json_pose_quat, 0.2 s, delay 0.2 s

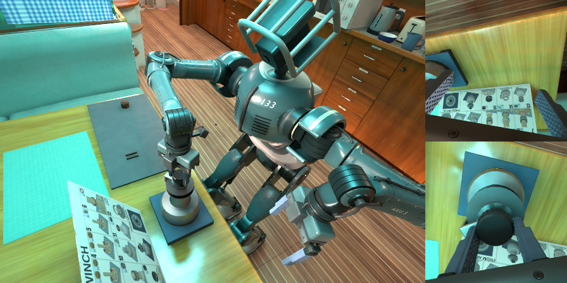R 433 59 215, 0 0 -100, -37 93 0, 45. L 317 358 253, 29 -18 -94, 50 86 -1, 110. Base. Camera 630 449 772, -45 -57 -68, -83 55 9
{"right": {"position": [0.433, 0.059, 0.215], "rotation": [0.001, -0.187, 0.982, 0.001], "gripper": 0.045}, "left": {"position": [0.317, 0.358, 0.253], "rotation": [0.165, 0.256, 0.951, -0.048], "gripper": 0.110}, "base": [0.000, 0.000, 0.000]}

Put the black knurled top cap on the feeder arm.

{"right": {"position": [0.433, 0.059, 0.204], "rotation": [0.005, -0.187, 0.982, 0.000], "gripper": 0.035}, "left": {"position": [0.317, 0.358, 0.254]}}
